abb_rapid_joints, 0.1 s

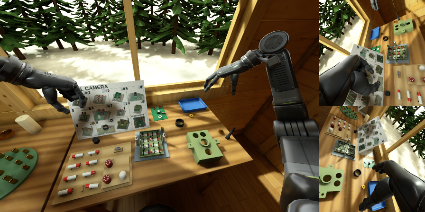R joints 65 55 -16 83 92 -109 -38, 461 -391 287, 0 0 -100, 50 87 0, 96, tips 15 -12 123, 21 106 124, 4 106 125, -13 107 122, -28 104 102. L joints 86 54 -50 105 101 -89 -7, 438 201 313, 0 1 -100, -50 87 1, 17, tips 15 -24 124, 15 -67 125, 6 -44 75, -10 -40 66, -22 -39 60. Torso joints 292. Base. Camera 97 -19 564, 74 -17 -65, -22 -98 1
T_ROB_R: MoveAbsJ [65.4,55.2,-16.2,82.9,91.8,-109.4,-37.8], vmax, fine, tool0;
T_ROB_R: g_MoveTo 96.0;
T_ROB_R: Set_thumb [15.0,-12.1,123.1];
T_ROB_R: Set_index [21.1,105.7,124.2];
T_ROB_R: Set_middle [4.0,106.3,125.3];
T_ROB_R: Set_ring [-12.5,106.7,121.6];
T_ROB_R: Set_little [-28.2,104.4,102.2];
T_ROB_L: MoveAbsJ [86.1,53.9,-49.7,104.8,100.8,-88.5,-7.1], vmax, fine, tool0;
T_ROB_L: g_MoveTo 16.8;
T_ROB_L: Set_thumb [15.3,-23.5,124.5];
T_ROB_L: Set_index [15.3,-66.8,125.4];
T_ROB_L: Set_middle [6.0,-43.9,74.7];
T_ROB_L: Set_ring [-9.8,-40.1,66.0];
T_ROB_L: Set_little [-21.5,-39.1,59.9];
Set_torso [292.1];
Set_base [0.0,0.0,0.0];

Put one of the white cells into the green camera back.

T_ROB_R: Set_thumb [14.9,-12.0,123.1];
T_ROB_R: Set_ring [-12.6,106.7,121.6];
T_ROB_L: MoveAbsJ [78.3,57.2,-47.0,104.3,110.2,-90.6,-29.8], vmax, fine, tool0;
T_ROB_L: g_MoveTo 3.2;
T_ROB_L: Set_thumb [16.3,-35.5,121.5];
T_ROB_L: Set_index [17.3,-50.8,121.4];
T_ROB_L: Set_middle [6.0,-43.9,72.7];
T_ROB_L: Set_ring [-9.8,-40.1,65.0];
T_ROB_L: Set_little [-21.5,-39.1,57.9];
Set_base [0.1,-0.1,0.0];
